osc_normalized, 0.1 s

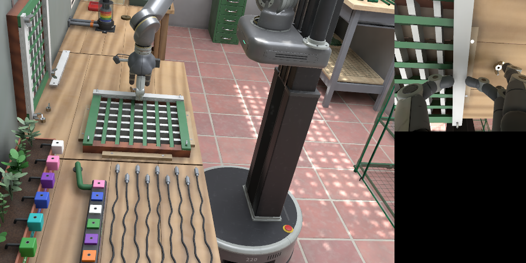R 515 37 826, 1 -3 -100, 0 -100 3, 22, tips 0 -25 158, 30 100 174, 0 21 161, -30 100 174. Base. Camera 543 1468 1600, -16 -83 -54, -99 10 13

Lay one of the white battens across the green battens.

[-0.002, -0.005, 0.031, 0.000, 0.000, 0.000, 0.69, 0.000, 0.000, 0.000, 0.000, 0.000, 0.000, 0.000, 0.000, 0.000, 0.000, 0.000, 0.000, 0.000, 0.000, 0.000]
